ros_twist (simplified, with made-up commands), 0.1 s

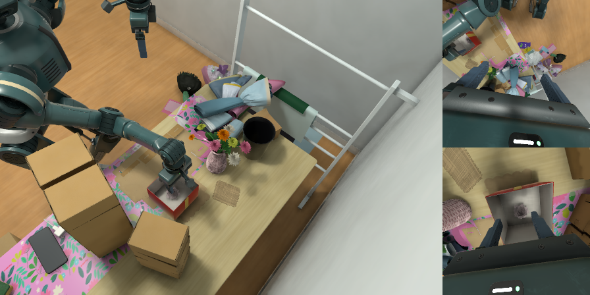R 498 -337 125, 3 -3 -100, -69 -73 0, 62. L 416 -4 463, 0 0 -100, 0 100 0, 110. Camera 521 -829 1197, 11 50 -86, 99 -9 8

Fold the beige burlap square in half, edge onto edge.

right_twist: {linear: {x: 0.169, y: -0.035, z: -0.010}, angular: {x: -0.33, y: -0.54, z: 0.35}}
right_gripper: {position: 0.058}
left_twist: {linear: {x: 0.000, y: 0.000, z: 0.000}, angular: {x: 0.00, y: 0.00, z: 0.00}}
left_gripper: {position: 0.110}
